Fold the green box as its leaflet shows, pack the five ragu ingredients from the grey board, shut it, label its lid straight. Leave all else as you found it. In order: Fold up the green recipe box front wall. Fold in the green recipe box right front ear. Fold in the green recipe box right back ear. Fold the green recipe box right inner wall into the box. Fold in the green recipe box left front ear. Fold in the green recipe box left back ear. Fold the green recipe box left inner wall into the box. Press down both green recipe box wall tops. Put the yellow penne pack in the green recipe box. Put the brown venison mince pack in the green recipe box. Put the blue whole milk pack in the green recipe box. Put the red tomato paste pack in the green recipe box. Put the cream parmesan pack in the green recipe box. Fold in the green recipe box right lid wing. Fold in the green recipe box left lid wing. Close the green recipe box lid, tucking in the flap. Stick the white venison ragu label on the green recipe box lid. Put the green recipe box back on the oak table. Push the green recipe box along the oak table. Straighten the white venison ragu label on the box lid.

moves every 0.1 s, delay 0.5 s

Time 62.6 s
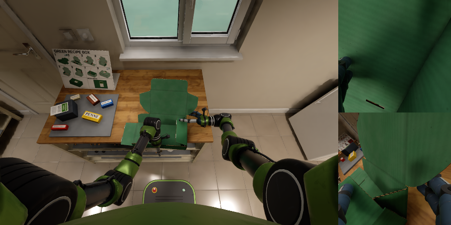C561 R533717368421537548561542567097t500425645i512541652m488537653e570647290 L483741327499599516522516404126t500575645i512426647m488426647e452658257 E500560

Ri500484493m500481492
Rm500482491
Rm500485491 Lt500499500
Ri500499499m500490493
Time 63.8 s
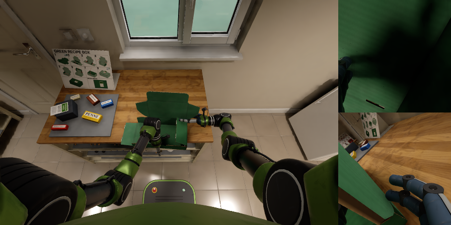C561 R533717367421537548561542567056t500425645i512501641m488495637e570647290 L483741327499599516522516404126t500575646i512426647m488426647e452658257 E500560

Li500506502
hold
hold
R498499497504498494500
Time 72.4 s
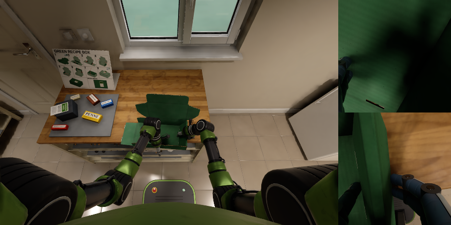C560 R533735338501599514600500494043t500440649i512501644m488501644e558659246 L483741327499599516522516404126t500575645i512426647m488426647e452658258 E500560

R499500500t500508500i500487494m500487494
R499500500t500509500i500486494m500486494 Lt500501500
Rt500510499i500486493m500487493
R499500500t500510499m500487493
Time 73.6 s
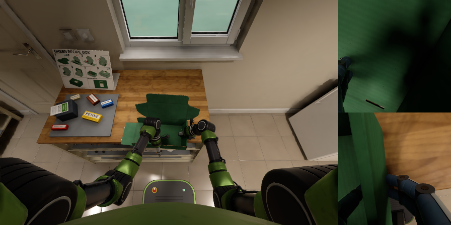C560 R534736338501599514600500493025t500452647i512494644m488494643e557659246 L483741327499599516522516404126t500575645i512426647m488426647e452658258 E500560

Rt500520496i500485490
R499499500t500519496
R500500500i500486491
R502500500t500516496
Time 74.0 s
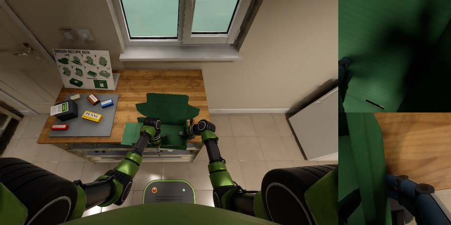C560 R534736338501599514600500493019t500457646i512493643m488493643e557659246 L482741327499599516522516404126t500575645i512426646m488426647e451658258 E500560

R503499499t500515496 Li500506503
R502499499
Rt500513497i500490493m500490493
hold
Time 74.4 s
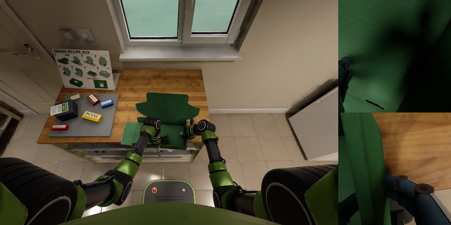C560 R535736338501599514600500493008t500466645i512491642m488491642e557659246 L482741327499599516522516404126t500575645i512426646m488426647e451658258 E500560

Ri500491494 Lm500519505
hold
R500499500
hold
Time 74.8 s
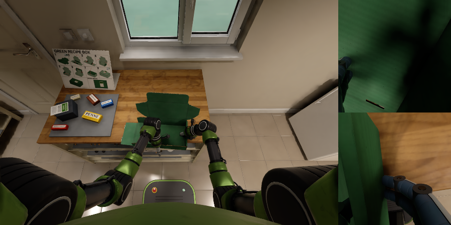C561 R536736338501599514600500493004t500468644i512489641m488489641e558659246 L483741327499599516522516404126t500575645i512426647m488426646e452658257 E500560

hold
R499500500 L500495498495499499500i500506502
R499502500 L501481499498498498500
R499503500m500491494 L503469498502495497500
R499505499 L503461496506492496500i500500499m500510503
L503459492511489496500i500496498m500490498
L502460490513487495500i500495498m500484496
R499501498 L502462489514484494500i500496499m500485495
R499499498 L500465490514484494500
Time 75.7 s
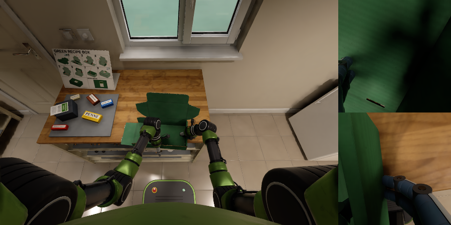C561 R536736337501599514600500494004t500468644i512489641m488489641e558659245 L483738326500599516523515404124t500575645i512430648m488439650e451659255 E500560

R499499500499499499500 L500475492510487495500m500496498
R500499502500497499500 L500485495
R500499505500496500500
R500499507500495500500 L500498498
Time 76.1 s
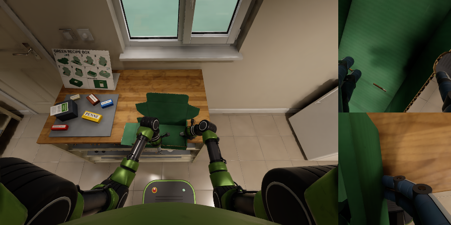C561 R535736338500599514600501494004t500468644i512489641m488489641e558659246 L484724325502596529537526411126t500575645i512427647m488430648e447659244 E500560

R500499507500495500500
R500499506
R500500503500497500500
hold
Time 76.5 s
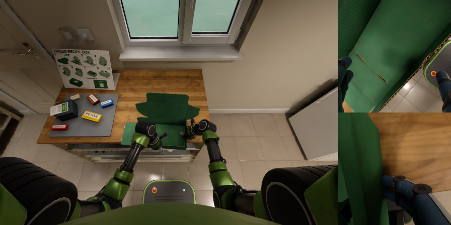C561 R536736338501599514600500495004t500468644i512489641m488489641e558659247 L484717323502593537548532418126t500575645i512426647m488427647e444659236 E500560

R500499500
hold
hold
hold
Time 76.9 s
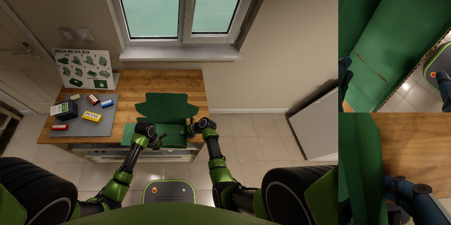C561 R535736340500599514600500500004t500468644i512489641m488489641e558659249 L484717323502593537548532418126t500575645i512426647m488427646e444659235 E500560

hold
R500499498 L500500498
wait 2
L500499498
R500499499
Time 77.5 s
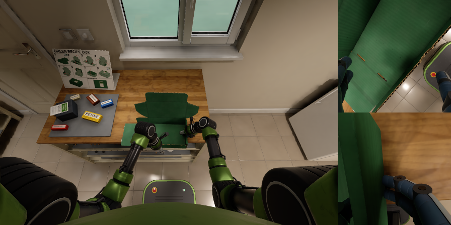C561 R535736341500599514600500501004t500468644i512489641m488489641e558659250 L484717323502593537548532418126t500575645i512426647m488427646e444659235 E500560

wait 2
R500498499t500507498i500496497m500496497 L495489495498494498500t500491500i500508500m500509500
R500497499t500500499i500499500m500499500 L490478490496488496500t500488500i500512500m500512500
Rt500499500i500501500m500502500 L484470487494483495500t500488500i500511500m500512500
R500496499t500498500i500503500m500503500 L479469487493480496500t500489500i500511500m500511500
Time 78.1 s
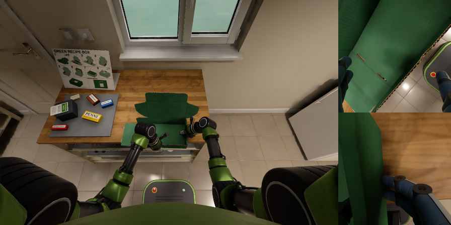C561 R536736340500599514600500501004t500468644i512489641m488488641e558659249 L484717322502593537548532418126t500575645i512426647m488427646e444659235 E500560

R500495499t500497500i500504500m500504500 L474472489493479497500t500489500i500511500m500511500
R499491498500501500500t500492500i500516502m500515502 L469476491493479498500t500489500i500511500m500511500
R496482498500502500500t500483501i500531504m500530504 L464482494494478500500t500489500i500511500m500511500
R492471497500503500500t500477501i500544505m500545505 L459488496495478502500t500489500i500511500m500512500
R488460498499503500500t500479501i500536504m500538504 L456495498496479504500t500489500i500511500m500512500
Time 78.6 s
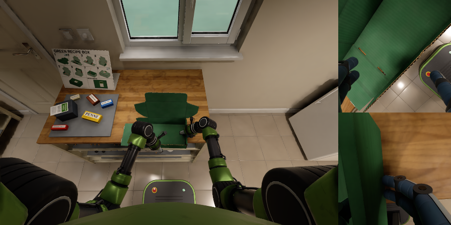C561 R536735340500599514600500501008t500465644i512490642m488490641e558659249 L481711319501594533559526424107t500563646i512438647m488439647e444658232 E500560

R483453498498502500500t500488500i500529501m500531501 L453501498496480504500t500489500i500511500m500512500
R476455500496501500500t500498500i500517500m500517500 L453508498495481503500t500497500i500502500m500502500
R469462500495500500500t500503500 L454515496494483500500t500487498i500510499m500509499
R463475501494500500500t500506501m500504500 L458524494493486496500t500499500i500501500m500501500
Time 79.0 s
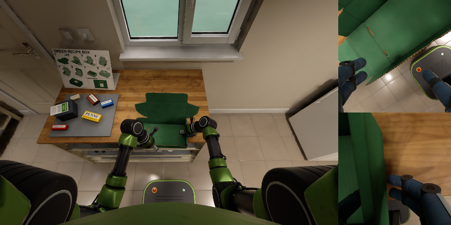C561 R535732340500599514600500500039t500454645i512510644m488509644e558659248 L471703317496597526576520438081t500549646i512451647m488452647e445658229 E500560

R460488501494500500500t500506501 L464531492493490491500t500488498i500510499m500510499
R469501500t500507500 L473536492494494486500t500502500i500501500m500499500
R481510499t500507500 L481537492497496481500m500499500
R492514498t500506500 L488538493500497476500
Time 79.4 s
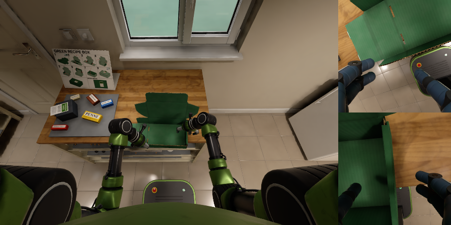C561 R528717340500599510600500498089t500440645i512546647m488546647e558659249 L454705316488598518589519457059t500538646i512461647m488463647e448658229 E500560

R498514499t500504500 L492538494504497472500
L494532501507496472500
R501504499 L493525508509495475500
R500493499 L495515510507496483500
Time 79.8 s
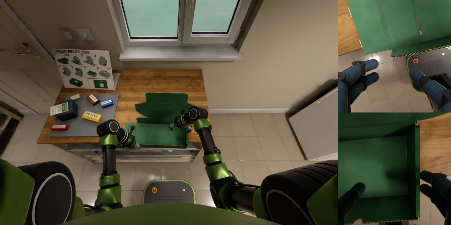C561 R518715340501600505600499498084t500446646i512547647m488547647e556659253 L445714314497599511593506464048t500532645i512467646m488468646e451658231 E500560

R499484499m500502500
R495481499502500499500m500501500
R489484499504500498500
R483490499507500497500
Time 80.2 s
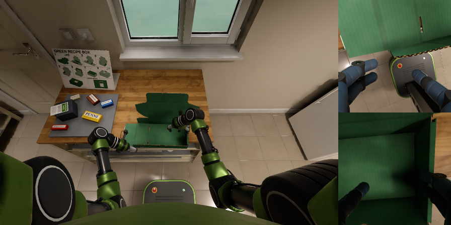C561 R517718340501600505600500498079t500451646i512547647m488546647e556659253 L443726313527595515592479467053t500536645i512466647m488466646e452659237 E500560

R479496500508500496500
R479506500508500496500
R482516500507499497500
R489529499
